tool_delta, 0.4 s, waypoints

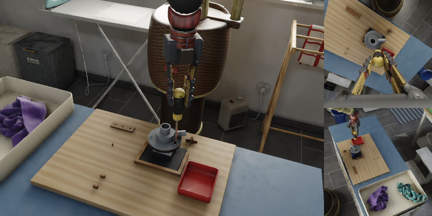R 67 476 707, 2 100 0, 98 -2 21, 31. Camera 759, 2 59 81, 100 -4 0

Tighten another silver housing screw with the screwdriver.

R507496504502498611469
